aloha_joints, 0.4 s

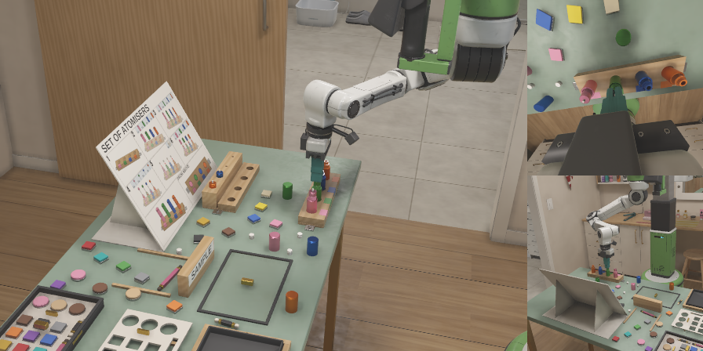R joints 76 66 -114 136 57 -91 61, 672 -59 897, 0 0 -100, 6 -100 0, 2. Torso joints 494. Base. Camera 307 1515 1804, 27 -83 -49, -95 -32 2
[1.326, 1.159, -1.993, 2.374, 0.988, -1.595, 1.064, 0.03, 0.494, 0.000, 0.000, 0.000]

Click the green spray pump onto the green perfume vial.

[1.325, 1.164, -1.978, 2.383, 1.006, -1.607, 1.069, 0.00, 0.494, 0.000, 0.000, 0.000]
